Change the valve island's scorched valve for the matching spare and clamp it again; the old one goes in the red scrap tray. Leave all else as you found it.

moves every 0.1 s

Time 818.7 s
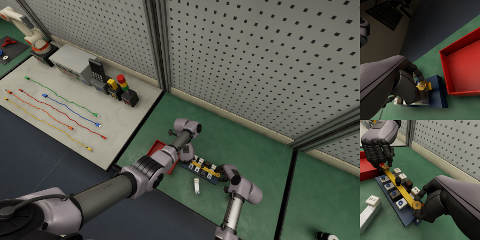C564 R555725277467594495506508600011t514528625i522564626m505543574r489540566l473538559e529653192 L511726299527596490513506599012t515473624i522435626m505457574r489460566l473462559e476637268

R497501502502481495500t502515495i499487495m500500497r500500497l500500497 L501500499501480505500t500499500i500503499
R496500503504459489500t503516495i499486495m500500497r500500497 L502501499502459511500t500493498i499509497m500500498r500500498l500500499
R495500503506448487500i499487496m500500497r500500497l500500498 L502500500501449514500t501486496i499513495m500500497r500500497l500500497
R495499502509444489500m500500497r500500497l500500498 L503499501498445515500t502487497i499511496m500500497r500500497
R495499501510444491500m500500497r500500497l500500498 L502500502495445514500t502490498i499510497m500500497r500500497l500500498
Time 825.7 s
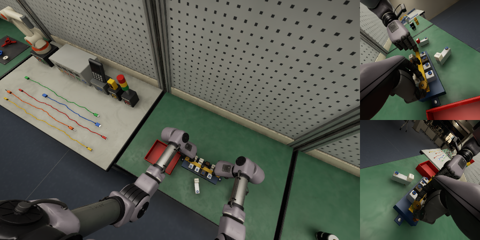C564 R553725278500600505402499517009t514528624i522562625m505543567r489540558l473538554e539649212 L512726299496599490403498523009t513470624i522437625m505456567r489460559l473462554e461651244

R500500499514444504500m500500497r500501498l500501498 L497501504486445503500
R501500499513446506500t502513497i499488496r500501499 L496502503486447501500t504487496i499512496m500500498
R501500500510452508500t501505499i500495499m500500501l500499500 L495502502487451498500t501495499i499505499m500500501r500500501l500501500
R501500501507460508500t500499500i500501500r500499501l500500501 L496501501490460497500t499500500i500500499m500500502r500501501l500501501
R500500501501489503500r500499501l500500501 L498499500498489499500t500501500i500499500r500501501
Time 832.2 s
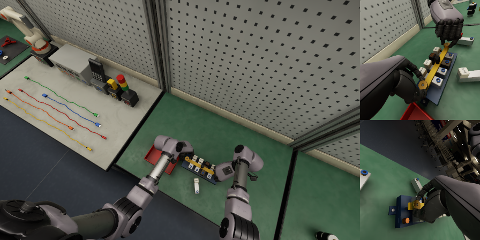C564 R553725278482597517417495444009t515530624i522564625m505544564r488542557l473539552e546641226 L511726300510595471414493449010t514471624i522436625m505456565r488459558l473462554e456653233

R499500500502488503500i500500499r500499501 L497499500497488499500
R498499501496518496500t499499500i500501500 L500497500505519502500t500501500
R498501500491540492500 L502497498511541503500t500501500i500500499
R499500501489551492500t500497500i500502500 L503498498514551501500t500502500
R499500501487555494500 L503499498514555499500
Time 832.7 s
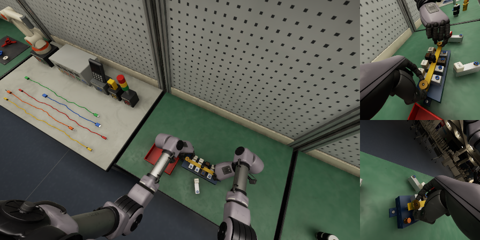C564 R553725278493599514403496474013t514527624i522566625m505544565r488541558l473539553e543645219 L511725300500598479402496480013t514473624i522433625m505457567r489460560l473463554e458652237

R499500502486555497500 L502500497514555496500i500501500
R502499503485556500500t501499500m500500504r500499504l500499503 L502500497513556493500
R503499501486556502500t501499500m500500506r500499506l500499504 L501501496512556491500i500502500
R503500500487555505500i500501501m500500506r500500506l500499504 L500501497510556489500
R504500500488554508500t500502500m500500505r500500505l500500504 L499501498507554487500t501500501i500500501m500500507r500500507l500500505
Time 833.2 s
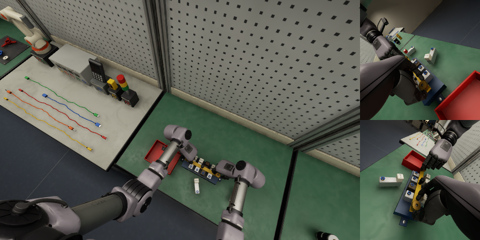C564 R554725278495599491426502568016t515524624i522568625m505543571r489540563l473538557e536651205 L512725299504600503430501572014t514474624i522434625m505457567r489460560l473463554e465648250

R504500499490555510500t500505500i500497500 L499500500504554486500t501497501i500502501
R504501497492554512500t500505500i500495500m500500502 L498500500501553486500t501496500i500504500
R502503497495548512500t500505500i500495500 L498499501499548487500t500494500i499506500r500500501
R502504499497539510500t500501500i500499500 L499499501498539490500t501496499i500504499
R499503500499512503500t501506498i500495498m500500499r500500499l500500499 L500500500499512497500t501490497i500509497m500500498r500500498l500500499
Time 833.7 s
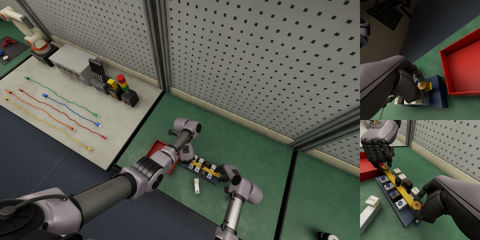C564 R555725277467594495506507600011t514528625i522565626m505543574r489540566l473538560e529653192 L511725299527596490513506599011t515472625i522436626m505457574r489460566l473463559e475638268

R497501502501481495500t502512496i499490496m500500497r500500497l500500497 L502500499501481505500t501484495i499514494m500500497r500500497l500500497
R496500503504459489500t502514496i499488496 L502500499502459511500t501484495i499516494m500500497r500500497
R496499503506448488500t502516496i499488496m500500497r500500497l500500497 L503500499501449514500t503483495i499515495m500500497r500500497l500500498
R495499502509445489500i499488496m500500497r500500497 L503499501498446514500m500500497r500500497l500500498
R496499501511444491500m500500497r500500497l500500498 L502499502495444514500t504484495m500500497r500500497l500500498
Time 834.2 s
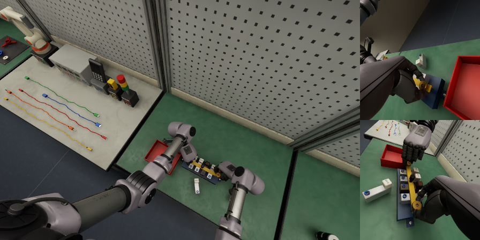C564 R554725278489599488443503582009t514529624i522563625m505543570r489540562l473538556e534652202 L512725299510599503448502585009t513471624i522437625m505457569r489460561l473463556e467647254

R496499500513445493500t503516495m500500497r500500497l500500498 L501500503492445512500m500500497r500500497l500500498
R497500499514444495500m500500497r500501497l500500498 L501500504490445510500
R498500499514445499500 L499500504488446508500m500500497r500499497l500499498
R499500499514445502500m500500497r500501498l500501498 L498501504486445506500
R500500498514445505500 L497501504486445503500
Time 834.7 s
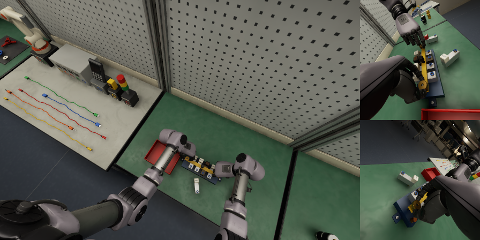C564 R553725278497600510400498498009t515530624i522564625m505543565r488541558l473538553e541647215 L511725300497599485400497503009t514470624i522437625m505456565r488459557l473462553e460651242

R500500498513445507500t502512497i499489497r500501499 L496501503486445501500t503488497i499513496m500499498r500499499l500499499
R501500499510450508500t501504499i500496499m500500501r500500501l500500501 L495501502487451499500t501495499i500505499m500499500r500499500l500500499
R501500500507458508500t500499500i500500499l500499501 L495501502489459497500t500501500i500499500m500500501r500500501l500500501
R500500500504474505500i500500499 L497501501494475497500r500501501
R500500500501490502500t499499500i500500499 L499500500498491499500t500501500
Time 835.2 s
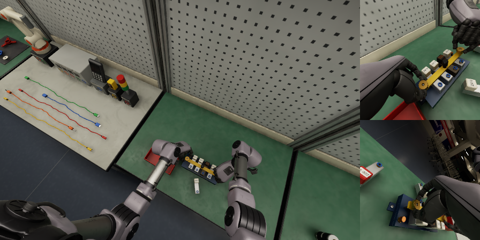C564 R553725278474595516432493427011t515528624i522566625m505543565r488541558l473538553e548635233 L510726300518593469427492433012t514472624i522434626m505456565r488459557l473461553e455653229

R500500499t500499500i500500501 Lt500501500i500500499
Rt500498500i500502501 Lt500502500i500498500
L500500499500500500500t500503500i500497500
R500500500500502499500t500499500 L500500500500501500500
R499500500498514497500t500499500m500500503r500499502l500500502 L501499500503514501500m500501503r500501502l500501502
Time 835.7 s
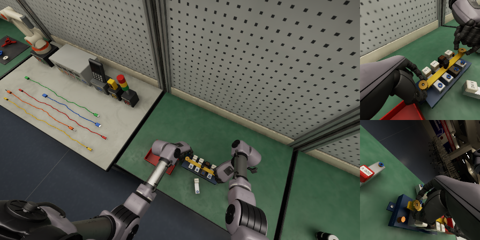C564 R553725277474595516432493427014t515526624i522567625m505543565r488541558l473538553e548635234 L511725300519593469427492432016t513475624i522431626m505456565r488459557l473461553e455653229

R498500500495529494500t500499500i500501500m500500505r500499505l500500504 L502498499507530503500t501501500m500501506r500501505l500501504
R498500500491543492500m500500506r500499505l500500505 L503497499511543503500m500500506r500501506l500501504
R499500501489551492500t500499500i500501500m500500505r500500504 L503497499514551502500t501501500m500499505r500500505l500500503
R499500502487554494500r500500503l500500502 L503498499515554499500r500500504l500500502
R500500503486555496500m500500502l500500501 L503500498514555496500m500500502l500500502
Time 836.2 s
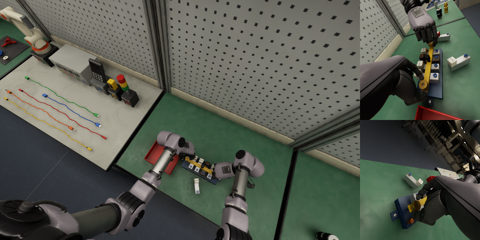C564 R553725278497599510400498494016t515525624i522568625m505543573r489540565l473538559e541647216 L511725300496599484400496500018t514476624i522431626m505456573r489460565l473462558e459652240

R501499503486555500500 L502501497512555493500
R503499502486554503500 L501500497511554491500m500500501
R504500500487554505500 L500500497509554488500
R504500499488554507500i500499500 L499501498507554487500t501499500i500502500
R503501498490554510500t500504500i499496500 L497501500505554486500t500496500i499505500
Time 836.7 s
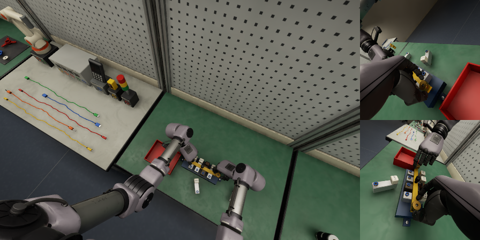C564 R554724278492599489433503574016t515525624i522568625m505543574r489540566l473538559e535652202 L512725299507600503437502578018t515476624i522431626m505456574r489460566l473462560e467647254

R504502498492555512500 L498500500502555486500t500496500
R503503498494549512500i499496500 L499499501499548487500t500496500i499505500
R502503499497540510500t500503500i500501500 L499499501498539490500t500501500i500501500
R500502500500511503500t501500500i500498499 L499500500499511497500t501496499i500507498m500500499r500500499l500500499
R497501502502480495500t501507499i499492498m500500499r500500499l500500499 L501500499501480506500t501490498i499512496m500500497r500500497l500500497
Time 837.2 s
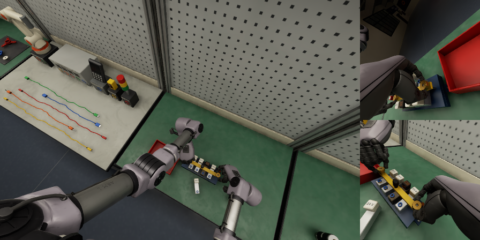C564 R555725277466594495506507600012t514528624i522566625m505543574r489540566l473538559e529653192 L512725299527596490513507599012t515473624i522436626m505456574r489460566l473462559e476637268

R496500504504459489500t502512497i499486496m500500497r500500497l500500497 L501500499502459512500t502485496i499516494
R496499503506449487500t501516496i499486496 L502500500501450514500i499514495m500500497r500500497l500500497
R496499502508445489500t501517495i499487496m500500497r500500497l500500498 L502500501498446514500t503485496i499515495m500500497r500500497l500500498
R496499501510444491500m500500497r500500497l500500498 L502500502495444513500m500500497r500500497l500500498
R497499500513445493500m500500497l500500498 L501500503492445512500t504485496m500500497r500500497l500500498
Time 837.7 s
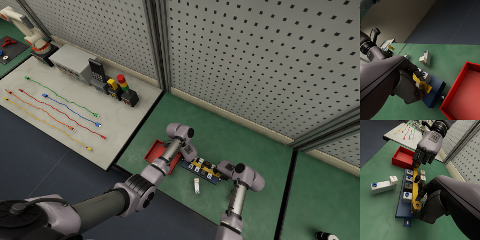C564 R554725278494599490428503569009t514529624i522563625m505543570r489540561l473538556e536651205 L512725299504600502432501573010t513471624i522438625m505456569r489460561l473462555e466648251

R497499499514445495500m500500497r500500497l500500498 L500500504490445511500m500500497r500499497l500499498
R498500499514445499500 L499501505488445508500
R499500499514445502500t502515496i499486495m500500497r500501497l500501498 L498501504487445506500t505485496m500500497r500499498l500499498
R500500499514446505500 L496501504486446503500
R500500499513445507500t501512497i499489497m500500498 L495501503486446501500t504488497i499512496r500499499
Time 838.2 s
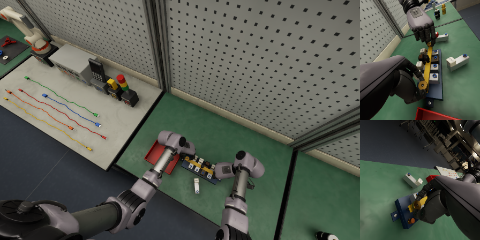C564 R553725277493599514403497478009t514529624i522563625m505543565r488541557l473539553e542645218 L511725300499598478401496483009t513471624i522437625m505456564r488459557l473461552e458652239

R501500500511450508500t500505499i499496499m500500501r500500501 L495501502487450498500t502496499i500505499m500500501l500500501
R501500501507460508500t500499500i500501500m500500502r500499501l500499501 L495501501490459497500t500501500i500501500r500501501
R499500501502488502500r500499501 L497500500498488499500i500500499r500501501
R498499501496519496500t500499500 L500498500506520502500t500501500i500500499
R497500500491541492500i500499500 L501498499511541503500t500501500
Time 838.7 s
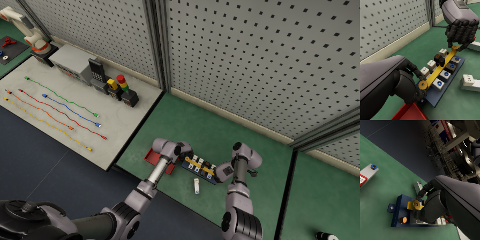C564 R553725278481597517419494441012t514527624i522565626m505543566r489540558l473538553e545640227 L511725300511595471415494447012t513472624i522434626m505456565r488459557l473461553e455653232

R499500502489551492500t500497500i500502500 L503498499514551502500t500503500i500499500
R499500501487553494500i500503500 L503499498514554499500i500499500
R500501501486555497500t500498500r500500501l500500501 L503500497514556496500
R502500503486556500500m500500504r500500504l500500503 L502500498513555493500
R503499502486555502500m500500506r500500505l500500504 L501500497512554491500
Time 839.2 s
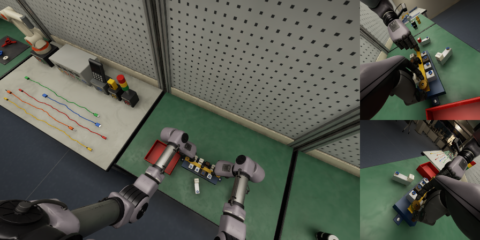C564 R553725278500600500406500534016t514525624i522568626m505543568r489540560l473538555e538649210 L511725300497600495408499538016t513475624i522432626m505456565r488459557l473461553e462650246

R503499500486555505500r500500505l500500504 L500500497510555489500m500500503r500500503l500501502
R504500499488554508500t501501500i500498500m500500504r500500504l500500503 L499500498507554487500t502499501i500502500m500500509r500501509l500501507
R504501498490555510500t501505500i500495500l500500502 L499500499504555486500t502496501i500505500
R503502498492553512500i500495500 L498500500501553486500t501495500i499505500
R502503498494549512500t500504500 L498500501499549487500t500494500i499506500l500500501
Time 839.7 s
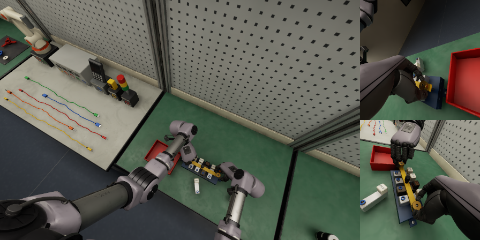C564 R554724277476596488476506597011t515528624i522565626m505543574r489540566l473538559e532653196 L512725299521598499483505598013t515473625i522435626m505456574r489460566l473462560e471643261

R502504498497539510500t500501500i500497499 L499500501498539490500t501496499i500504499
R500503500500512503500t501507498i499492497m500500498r500500499l500500499 L500500500499512497500t501491498i499509497m500500498r500499498l500500498
R498501502502481495500t503514496i499487495m500500497r500500497l500500497 L501500499501481505500t501485495i499514494m500500497r500500497
R497500503504459489500t503516495i499485495m500500497 L502500499502459511500t501484495i499516494m500500497r500500497l500500497
R496499502506449488500i499487496m500500497r500500497l500500498 L503500500501449514500t503483495i499516494m500500497r500500497
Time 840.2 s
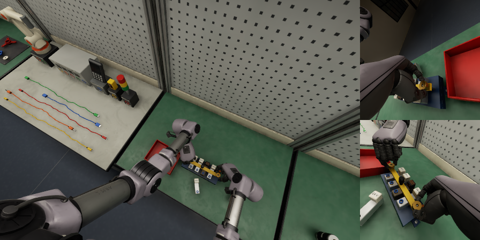C564 R554725278475596489479505598009t515528624i522562625m505543571r489540563l473538557e531653196 L512725299521598498486505599010t513471624i522437625m505456571r489460564l473462557e471642261

R495499502509445488500m500500497r500500497l500500498 L503499501498445515500i499515495m500500497r500500497l500500498
R496499501511445490500m500500497l500500498 L502499502495446513500m500500497r500500497l500500498
R496499500512445493500t502515496m500500497r500500497l500500498 L501500503492446512500m500500497r500500497l500500498
R497500499513444496500 L501500504490444511500
R498500498514445499500m500500497r500501497l500501498 L499500504488445508500i499516494m500500497r500499497l500499498
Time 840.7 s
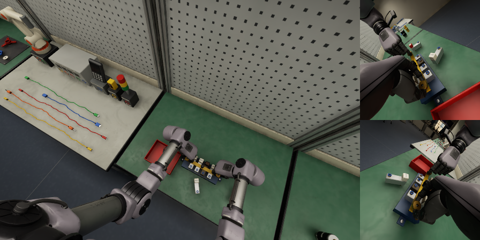C564 R553725278500600499407500536009t515528624i522562625m505543567r489540559l473538554e538649209 L512725299497600495409499541009t513470624i522437625m505456567r489460559l473462554e463650246

R499500498515445501500 L498500504487445506500
R500500498514446504500 L497501504486446503500m500500497r500499498l500499498
R501500499513445507500t501512497i499489497m500501499r500501499l500501499 L496501503485445501500t504487497i499513496r500499499
R502500500510450508500t501505499i500496499m500501500r500501500l500500499 L495501502487451498500t502495499i500505499m500500501r500500501l500501500
R501500501507458508500t500499500i500500499m500500501r500500501l500500501 L495501501490460497500t499500500i500499500l500500501
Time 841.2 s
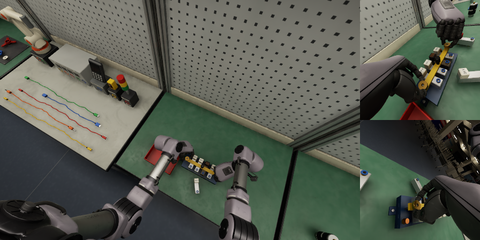C564 R553725277482597517418495443010t515529624i522563626m505544564r488541556l473539552e545641226 L511725300510595471414493449010t513471624i522436626m505456564r488458557l473461552e456653233

R500500501504474505500i500500499r500499501 L497501501494475497500t500501500l500500501
Rt499499500 L499500500498490499500
Rt500499500i500499500 Lt500501500i500500499
Rt500497500i500502500 Lt500502500i500498500
Lt500504500i500497500
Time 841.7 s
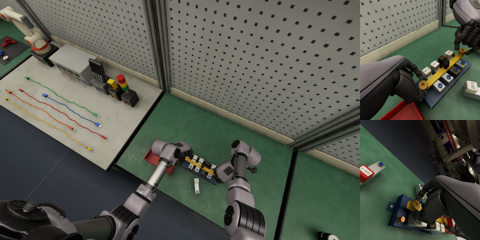C564 R553725277474595516433494426014t515526624i522566625m505544565r488541557l473539553e548635233 L510725300519593470428492431013t513473624i522433625m505456565r488459558l473461553e455653228

L500500500500501500500i500497500
R500500500498511498500i500501500m500500502r500500502l500499501 L501499500502512501500i500499500m500500502r500501502l500501502
R499500500495526495500i500501500m500500505r500499505l500499504 L501498500506527503500t501501500m500501505r500501505l500501504
R498501500492540492500m500500506r500499506l500499504 L502497499511540503500t502500500m500500506r500501506l500501504
R498500501489549492500i500501500m500500505r500500505l500500504 L503498499513549502500m500500506r500500505l500500504
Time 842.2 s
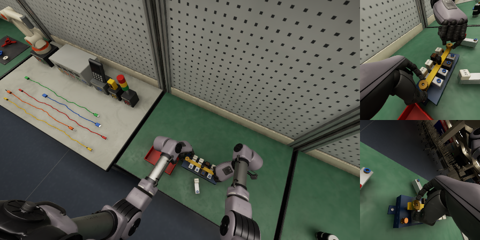C564 R553725278486598516412495453016t515524624i522567625m505543570r489540562l473538557e544642224 L511725300506596474409494459017t514476624i522431626m505457570r489460562l473462557e456653234

R499500501488553494500m500500504r500500503 L503499499514553499500r500500503
R501500503487555496500r500500502l500500502 L503499499514555496500
R501500502486554499500 L502500497513554494500r500500501
R502499502486554502500 L502501496512553492500
R503499501487554505500i500501501 L501501497510554489500
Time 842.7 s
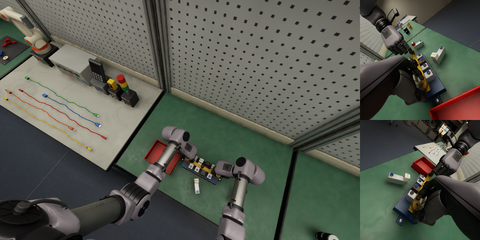C564 R554724278499600496413501548017t515524624i522568625m505543574r489540566l473538559e537650208 L512725299499600499415500553018t515476624i522431626m505456574r489460566l473462559e463649247

R504500499488554507500 L499500498507555487500t500499500i500501500m500500501
R504501499489555510500t500503500i500498500 L498500500505555486500t500495500i499504500
R504502498491555512500t500504501i499494500 L497500500502554486500t500495500i499505500
R503503497494550512500 L498500500499549487500t500495500i499505500
R502503498497543511500t500504500i500495500 L499499501498543489500t500500499i499506500
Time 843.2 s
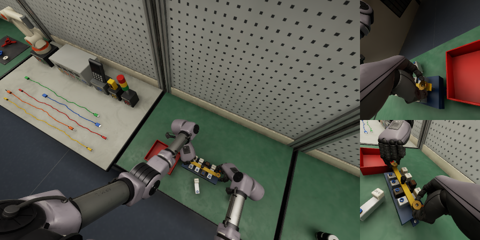C564 R555725277471595491490507599012t515527625i522565626m505543574r489540566l473538559e531653194 L512725299524597495496506600012t515472625i522435626m505457574r489460566l473462559e473641264

R500502500499517504500t500506500i500500499 L500499501499518496500t500495498i499505498m500500499
R498501502501485496500t501506498i500494498 L501500499501485504500t501489497i499511496m500500497r500500498l500500498
R497500503503462490500t502511496i499488496m500500497r500501498l500500498 L501501499502462510500t502483496i499515494r500500497
R496500503506451488500t502517495i499483495r500500497 L502500500501451513500m500500497r500500497l500500497
R496499503509446488500m500500497r500500497l500500497 L502500501498446515500m500500497r500500497
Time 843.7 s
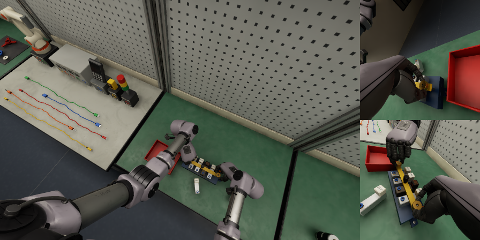C564 R554725278481597488464505593010t515528624i522562625m505543572r489540564l473538558e533652198 L512725299517599501469504595009t513471624i522437625m505456571r489460563l473462557e469644258

R496499501510445490500i499486495m500500497r500500497 L502500501495446514500i499515495m500500497r500500497l500500498
R496499500512445493500m500500497r500500497l500500498 L501500502493446512500m500500497r500500497l500500498
R497499499513445495500m500500497r500500497l500500498 L500500503491446511500
R498500499514445498500 L499501504488445509500t505485496m500500497r500499497l500499498
R499500499515444501500t502517495m500500497r500501497l500501498 L498501504487444506500
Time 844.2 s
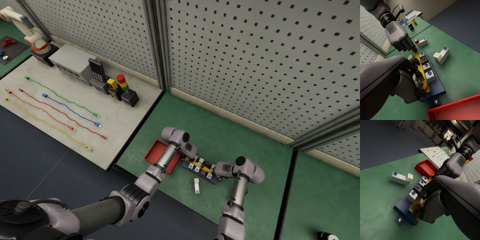C564 R553725278500600503402500521009t515528625i522562625m505544567r489540559l473538555e539649211 L512725300495599491403498525009t513470624i522437625m505456567r489460559l473462554e462650244

R500500499514445504500 L497501504486446503500m500500497r500499498l500499498
R501500499514444507500t501515496i499487496m500500498l500500498 L496501503485445501500t504487496i499514495r500499499
R501500500511450508500t500507498i499494498m500500501r500500501l500499500 L495501502487451499500t502494499i500506498m500500499
R501500500508456508500t500499500i500499500l500499501 L495501501489457497500t499500500i500499500m500500502r500501501l500500501
R500500501503482504500i500499500r500499501 L497500501496483499500t500501500m500500502r500501501
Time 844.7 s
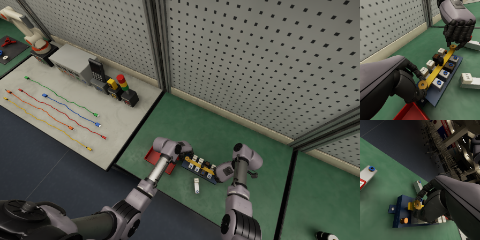C564 R553725277478596517425494434010t515528624i522564625m505544566r488541558l473538553e546638229 L511725300515594469421493439010t513471624i522435626m505456564r488459557l473461552e455653231

R498500501497513497500t500499500i500500499 L500499500504514502500t500501500
R498500501492537493500t500498500i500500499 L502498499510538503500t500501500i500501500
R498500502489549492500t500497500i500501500 L502498499513550502500t500502500i500499500
R500500502487554494500t500496500i500503500 L503499498514554499500t500504500i500498499
R500500502486555496500i500503500 L503500496514555497500
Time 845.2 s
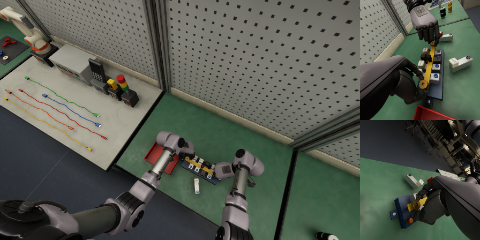C564 R553725278496599510401497490015t515525624i522566625m505544566r489540558l473538554e541646217 L511725300497598483400496495015t513473624i522432626m505456566r488459557l473461553e459652240

R500500502486555499500i500501500m500500501r500500501 L502501497514555494500i500499499
R502500502486555502500t501500500i500501500m500500504r500500504l500500503 L502501497512555491500
R503500500487554505500t500501500m500500506r500500505l500500504 L500501497509554489500t501500500m500500503r500501504l500501503
R504500499487555507500m500500506r500500506l500500505 L500500498508555487500t502499500i500498501m500500508r500501509l500502507
R504501498489555510500t500505500i500497500m500500504 L498500499505555486500t502496500i500502501
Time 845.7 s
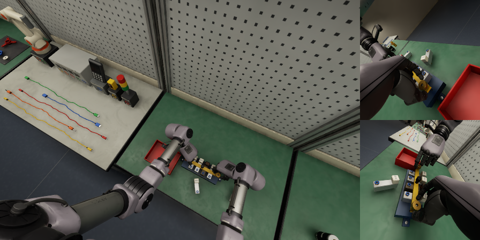C564 R554725278491599488438503578017t515524624i522568625m505543572r489540564l473537558e535651203 L512725299508600503442502582017t514475624i523430625m505457570r489460562l473462556e466647253

R504502498491555512500t500505500 L498500500502554486500t501495500i500503500m500500505l500500503
R503503498494550512500t500505500i500496500 L498500501499549487500i499506500
R502504498497543510500t500504500i500496500 L499500501498543488500t500501500i500505500
R500503500499517504500t500499500 L500499500499518495500i500505500
R497501502501486496500t501504499 L501499499501486504500t500497499i500502499
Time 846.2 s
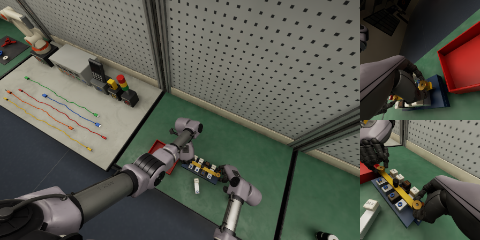C564 R555725277466594495507508599012t514527625i522565626m505543574r489540566l473538560e529653192 L512725299527596490514506599013t515474624i522435626m505457574r489460566l473462559e476637268

R496499503503462490500t502510497i499492497m500500498r500500498l500500498 L501500499502462511500t500491498i499508497m500500498r500500498l500500499
R496499502506450488500t502518495i499488495m500500497r500500497 L502500500501450514500t501485496i499513495m500500497r500500497l500500497
R496498502508445489500i499487495m500500497r500500497l500500497 L503500501498446514500t503484496i499515495m500500497r500500497
R496498502510444490500m500500497r500500497 L502499502495445513500m500500497r500500497l500500498
R497498501513445492500m500500497r500500497l500500498 L501499503493445512500m500500497r500500497l500500498
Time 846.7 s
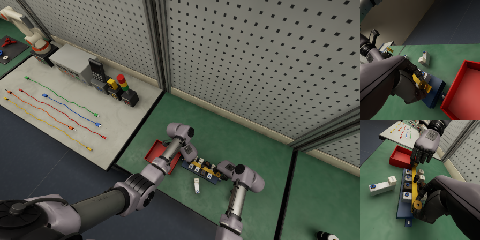C564 R554725278493599489432503573009t514529624i522563625m505543571r489540562l473538557e535651204 L512725299506600503435502576009t514471624i522437625m505457571r489460563l473462557e466648252

R497498500514444495500m500500497r500500497l500500498 L501499503490444511500m500500497r500500497l500500498
R498498499514445498500m500500497r500501497l500500498 L500499504488446509500m500500497r500500497l500500498
R499498499514445501500 L498500505487446507500
R500498499514444504500m500500497r500501498l500501498 L497500504486446504500m500500497r500499497l500499498
R500498500513444507500 L496500504486446501500
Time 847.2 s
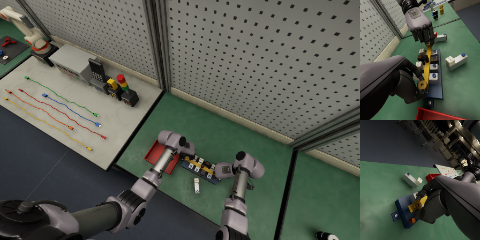C564 R553725277495599513402497481009t514529624i522563625m505544566r488541558l473538554e542646218 L511725300499598479401496486009t513470624i522437625m505456566r489460558l473462554e459652239

R501498500511450508500m500500497r500501498l500501498 L495500503487451499500m500500497l500499498
R501498501508455509500 L495499502489455497500m500499498r500499499l500499498
R500498501505470506500 L496499501493471497500
R499498501502487503500m500502499r500501499l500501499 L498500500497488499500
Lt504486496m500499499r500499499l500499500
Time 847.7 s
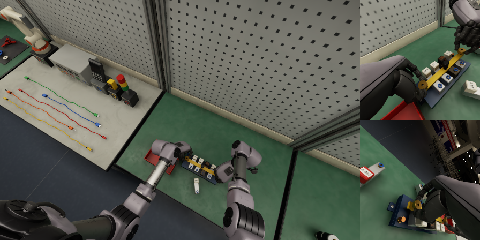C564 R553724277474595516433494426009t514530624i522563625m505544563r488542556l473539552e547636232 L511725300519593469428492431010t514470624i522436625m505456563r488458556l472461551e455653229

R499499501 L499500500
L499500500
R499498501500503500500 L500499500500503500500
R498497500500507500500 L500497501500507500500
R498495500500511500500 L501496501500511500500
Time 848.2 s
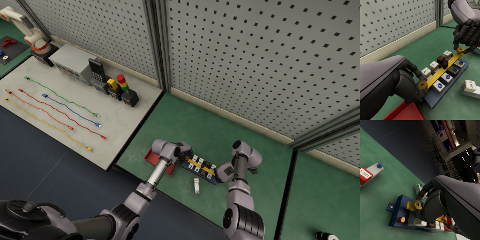C564 R553724277475595517430494429010t514530624i522563625m505545562r488543555l472540551e547638230 L511724300517593468425492435010t515470624i522437625m505455562r488457555l472460551e455653230

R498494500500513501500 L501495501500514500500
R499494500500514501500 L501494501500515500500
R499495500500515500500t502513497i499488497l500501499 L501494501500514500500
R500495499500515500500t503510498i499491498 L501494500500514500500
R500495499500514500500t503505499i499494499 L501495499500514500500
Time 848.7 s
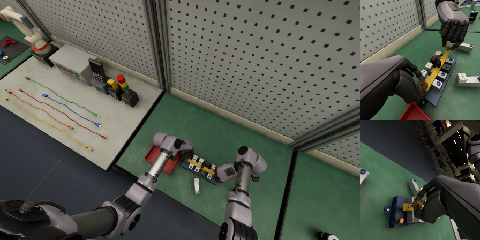C564 R553721277480595523414494450010t513530624i522564625m505545562r488543555l472540550e544644220 L511722300509593465411492456010t515471624i522437625m505455562r488457555l472460551e456653237

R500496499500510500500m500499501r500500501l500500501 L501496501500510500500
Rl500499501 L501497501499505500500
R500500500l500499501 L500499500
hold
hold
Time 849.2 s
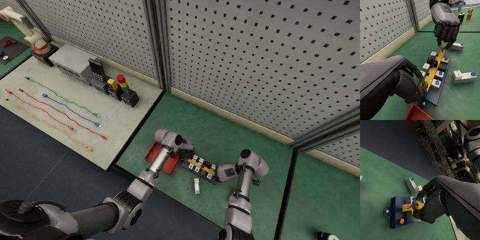C564 R553720277482595525410494457010t515529624i522564626m505544563r488543556l472540551e543646217 L511721300505593464407492465010t515471624i522437625m505455562r488457555l472460551e456652240

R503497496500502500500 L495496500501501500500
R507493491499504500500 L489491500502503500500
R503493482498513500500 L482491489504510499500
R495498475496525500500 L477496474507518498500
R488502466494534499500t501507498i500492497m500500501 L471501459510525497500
